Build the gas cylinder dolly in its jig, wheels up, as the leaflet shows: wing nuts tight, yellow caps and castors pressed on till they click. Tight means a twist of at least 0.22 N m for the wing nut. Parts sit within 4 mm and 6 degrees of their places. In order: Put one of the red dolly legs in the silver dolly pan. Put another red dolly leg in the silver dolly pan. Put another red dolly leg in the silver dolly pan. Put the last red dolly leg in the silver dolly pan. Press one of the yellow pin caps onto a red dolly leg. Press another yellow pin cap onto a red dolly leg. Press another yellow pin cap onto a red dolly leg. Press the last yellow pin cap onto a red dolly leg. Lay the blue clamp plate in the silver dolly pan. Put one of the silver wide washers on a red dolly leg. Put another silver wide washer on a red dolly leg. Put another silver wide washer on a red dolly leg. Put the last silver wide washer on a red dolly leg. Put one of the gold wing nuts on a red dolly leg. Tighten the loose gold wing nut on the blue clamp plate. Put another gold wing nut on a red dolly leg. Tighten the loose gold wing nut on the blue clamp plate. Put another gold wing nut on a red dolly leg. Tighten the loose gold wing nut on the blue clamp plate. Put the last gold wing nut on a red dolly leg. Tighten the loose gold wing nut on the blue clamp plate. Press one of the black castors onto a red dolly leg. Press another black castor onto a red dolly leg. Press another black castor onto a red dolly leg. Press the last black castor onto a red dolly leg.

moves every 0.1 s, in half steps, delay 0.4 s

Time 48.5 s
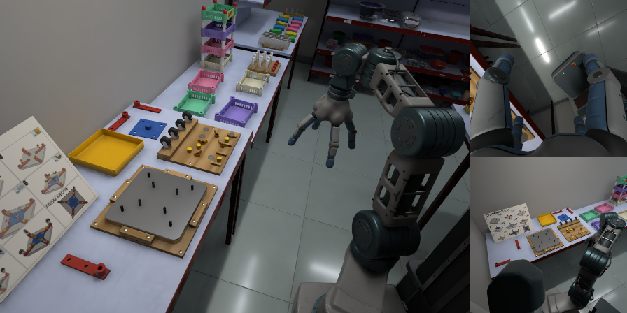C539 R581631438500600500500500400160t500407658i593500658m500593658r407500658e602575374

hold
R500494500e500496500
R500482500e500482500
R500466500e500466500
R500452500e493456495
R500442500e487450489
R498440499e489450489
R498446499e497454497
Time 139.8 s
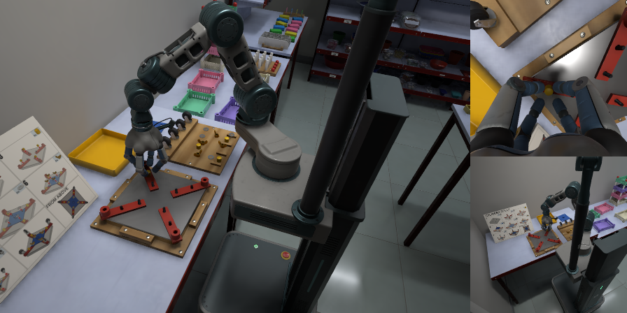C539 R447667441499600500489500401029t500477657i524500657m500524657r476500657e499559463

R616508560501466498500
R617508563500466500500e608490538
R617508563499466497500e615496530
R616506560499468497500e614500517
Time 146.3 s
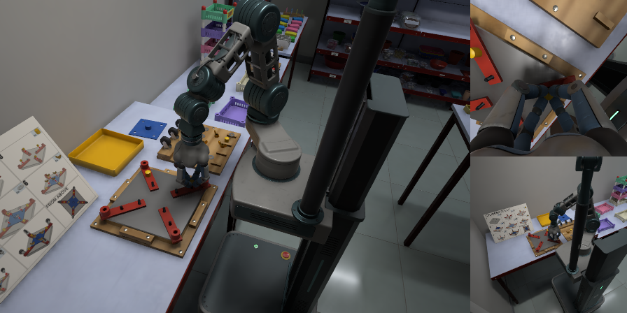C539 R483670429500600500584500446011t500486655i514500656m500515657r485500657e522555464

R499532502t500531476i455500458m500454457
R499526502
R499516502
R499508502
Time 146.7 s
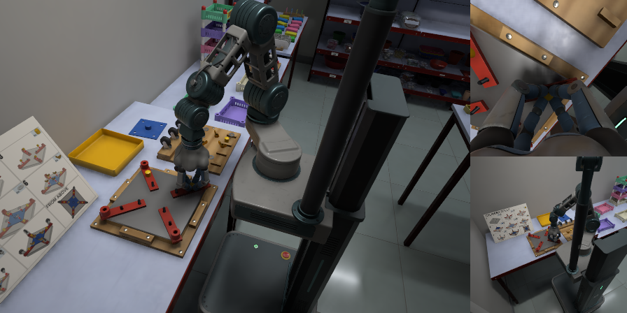C539 R483673429500600499584500446010t500486655i514500656m500515657r485500656e520555463

R499500502
R500500500
hold
hold
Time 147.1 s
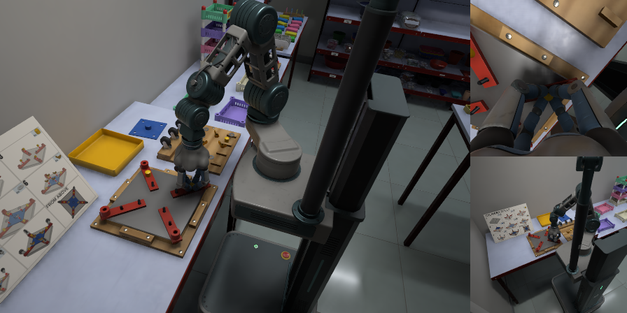C539 R483673429499600499584500446010t500486655i514500656m500515656r485500656e520555463

R500500500t500517490i473500482m500473482r527500482
Rt500501500i499500500m500501500r500500499
R500498500t500498500i502500500m500502500r498500500
R500494500t500496500i504500500m500504500r496500500
R500478500t500496499i503500499m500503499
R499462504
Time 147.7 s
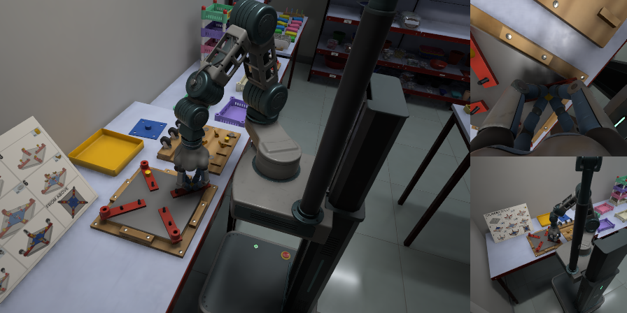C539 R483673429500600499584500446011t500485655i514500656m500515657r485500656e520555463

R500464522500504500500t500498500i503500500m500503500r497500500
R501476546501510498500t500498502i504500501m500503501r497500501
R501490580501518498500t500497502i504500501m500503501r497500501
R501500608500522500500i503500501
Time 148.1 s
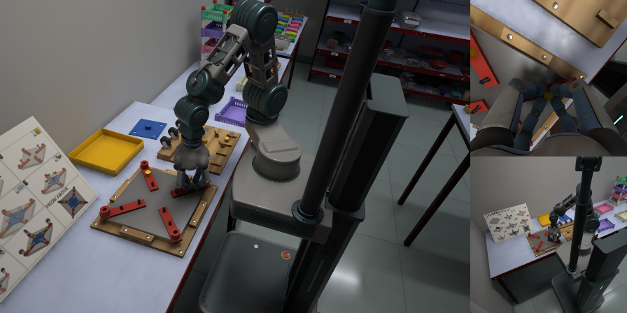C539 R483671429500600500584500446019t500481655i518500656m500519657r481500657e521555464

R502506621500526500500t500498501i502500501r498500500
R502508626502528501500
R502508626502528501500m500501500
R502508626502526501500i501500500
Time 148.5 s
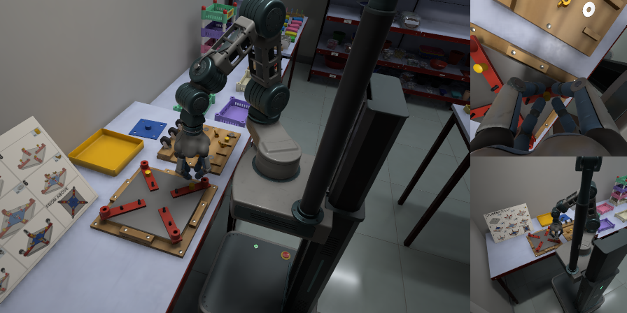C539 R483665438500600500580500440025t500478657i521500657m500522657r478500657e527553470

R501508623500526500500
R500508614502524501500
R502506589502520501500
R502502561502514501500
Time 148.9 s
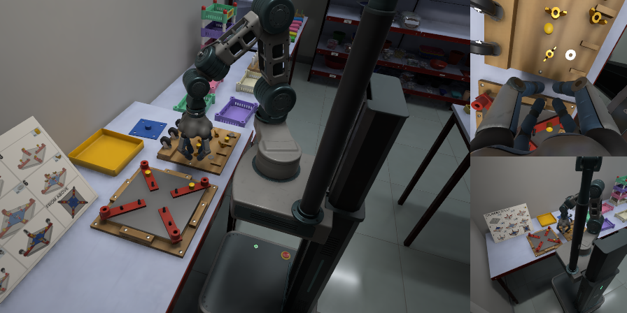C539 R483667464500600499567500426028t500476658i523500657m500523657r476500657e534552478

R501500530
R498500510
hold
hold
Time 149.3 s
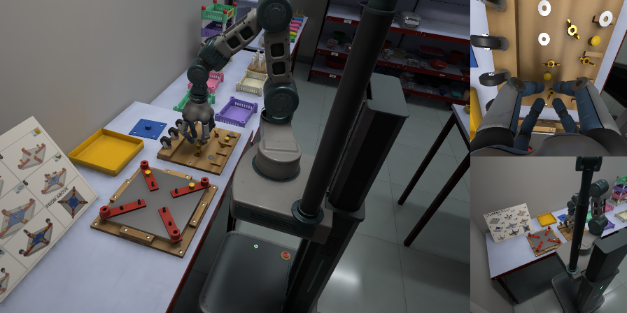C539 R484668487500600499554500416028t500476658i524500657m500524657r476500657e535552483

hold
R501514498e493508502
R501530498e479516505
R501544498
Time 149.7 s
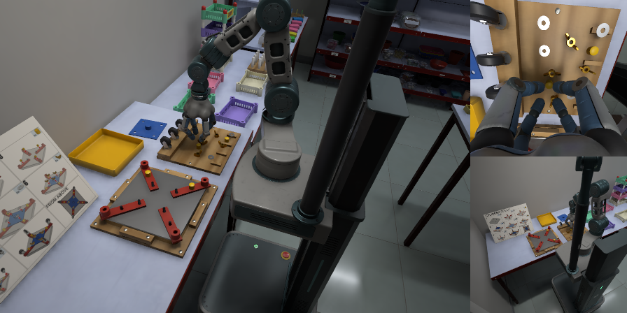C539 R484668491500600500551500414028t500476658i524500657m500524657r476500657e535553484

R498546499
R500538500
R500524500
R500510500
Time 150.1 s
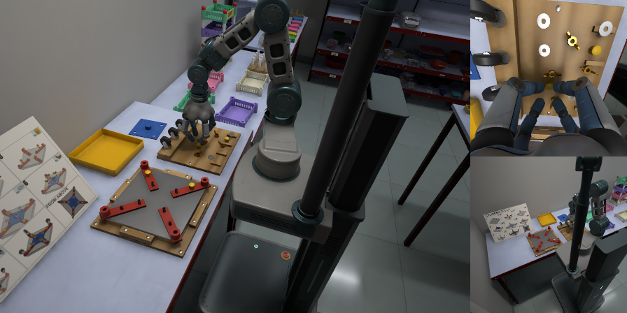C539 R484671490500600500552500414028t500476658i524500657m500524657r476500657e533554484

R500504500
hold
hold
Rt500505500i496500500m500496500r505500500
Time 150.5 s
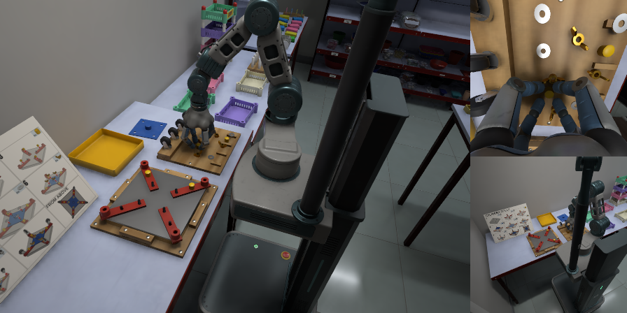C539 R484679490500600500552500414028t500476658i524500657m500524657r476500657e527556485

hold
Rt500505500i495500500m500496500
Rt500505500i495500500m500496500r505500500
Rt500505500i495500500m500496500r505500500
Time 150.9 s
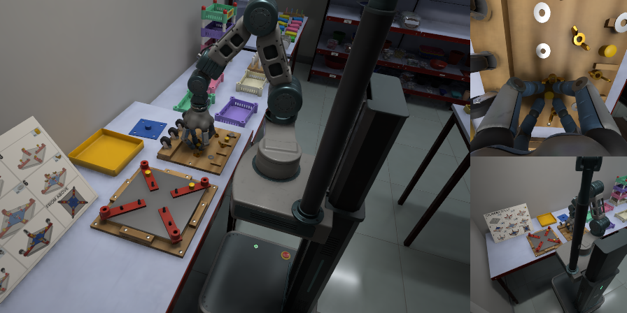C539 R484679490500600500552500414028t500476658i524500657m500524657r476500657e527557485

Rt500506500i495500500m500496500r505500500
Rt500501500i499500500m500501500r502500500
Rt500508495i488500494m500488494r512500494
Rt500516490i477500486m500476486r523500486
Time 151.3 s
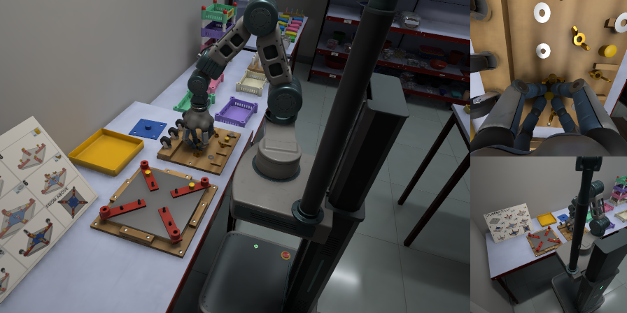C539 R484679490500600500552500414017t500483658i518500657m500519657r482500657e527556485

Rt500521486i468500478m500468479r531500478
R500496500t500520488i470500479r530500479
R500480500r529500480
R500462496t500518489
R499460476501496498500
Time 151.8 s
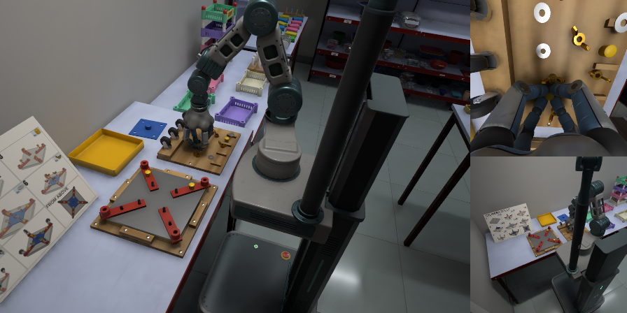C539 R484679490500600500552500414012t500486657i516500657m500517657r485500657e527556485

R494468450501492498500
R489476418500488500500
R487480392498484499500
R484484376498482499500
